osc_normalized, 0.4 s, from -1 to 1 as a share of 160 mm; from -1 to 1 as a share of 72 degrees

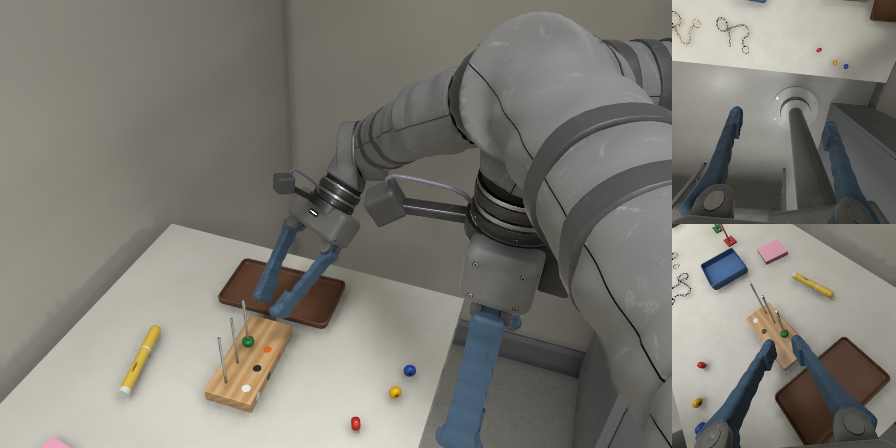R 642 -259 79, 49 48 -72, 69 -73 -2, 25. L 414 38 305, 0 0 -100, -37 -93 0, 124. Camera 520 381 724, 4 -79 -62, -100 -5 0

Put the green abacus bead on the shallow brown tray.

[0.037, 0.043, -0.071, -0.001, -0.009, 0.004, 0.60, 0.000, 0.000, 0.000, 0.000, 0.000, 0.000, -1.00]
